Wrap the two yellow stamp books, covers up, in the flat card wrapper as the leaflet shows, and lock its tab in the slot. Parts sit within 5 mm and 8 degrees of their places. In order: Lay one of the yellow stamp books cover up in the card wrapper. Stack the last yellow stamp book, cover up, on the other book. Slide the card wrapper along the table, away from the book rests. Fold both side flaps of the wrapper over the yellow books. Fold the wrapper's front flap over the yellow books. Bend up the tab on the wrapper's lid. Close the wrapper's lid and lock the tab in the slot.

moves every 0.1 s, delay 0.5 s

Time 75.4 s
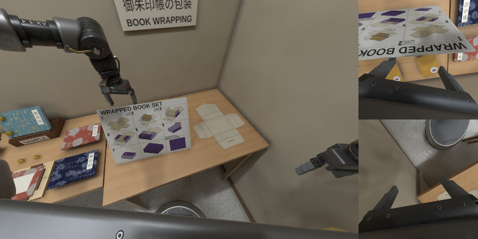C549 R622606280500600500400500507110e655507237 L437599357500600500400500507110e399511312

hold
L497500505502503500500
L492499514504508501500
L488500520506514501500
L486503521508517500496
L484505518509518500500
L484506516509519500492e479514494
L484506514509519500500e477518494
L484508513509519500495
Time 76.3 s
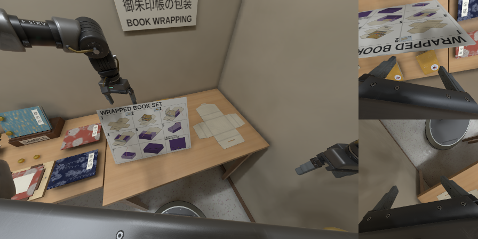C549 R622606280500600500400500507110e655507237 L435599361499600503401499514110e399511312

L485508513510519500500
L486508512510519500496e477517490
L486508512510519500500e476519489
L485509512510518500496
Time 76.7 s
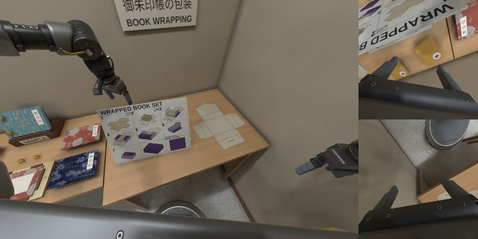C549 R622606280500600500400500507110e655507237 L430601368502599515408496538102e394514311

L484509512510518501500
L485509512510518501496
L485508512510518501500
L485509511511518501496
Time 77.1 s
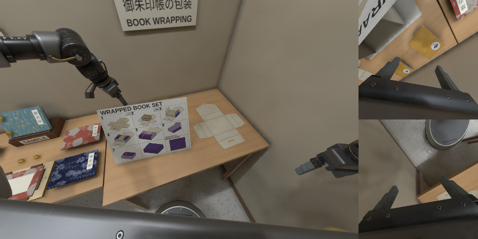C549 R622606280500600500400500507110e655507237 L424604373507596526420490560093e385520307

L486510510511518502500
L486511509511518503496
L488513508510518503500
L489513506510518502495e486521489
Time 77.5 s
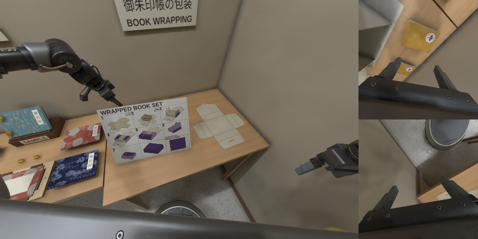C549 R622606280500600500400500507110e656508237 L418608378514592536437480575085e378526303

L490514503510519502500e484524486
L490515501511519502496e486521487
L490514499511518502500
L491513497511518502496
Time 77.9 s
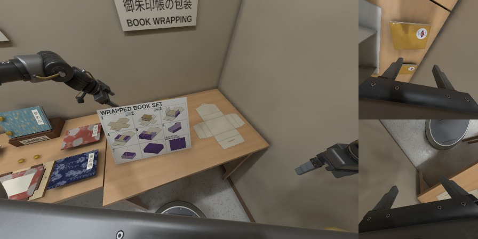C549 R622606280500600500400500507110e656508237 L412612382521587545458467585077e372532298

L492512495511518502500
L492511494511518501496
L491509494511517501500
L490509494511517501500
